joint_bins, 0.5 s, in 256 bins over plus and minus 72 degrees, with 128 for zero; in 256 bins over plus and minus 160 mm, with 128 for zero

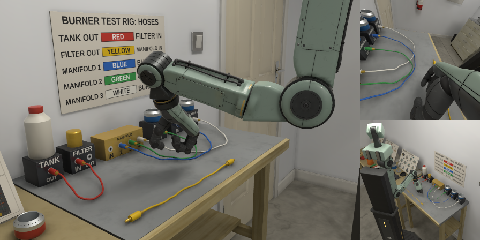R joints 17 -2 108 -26 -110 135, 413 -207 59, 37 -13 -92, -86 -43 -29, 21, tips 22 28 128, 23 84 130, 8 53 89, -13 48 80. Torso joints 838. Base. Camera 304 675 383, 8 -96 -25, -100 -8 -2

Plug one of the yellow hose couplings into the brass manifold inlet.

144 110 140 124 127 135 46 128 128 128 128 128 128 128 128 128 128 128 128 128 128 128 128
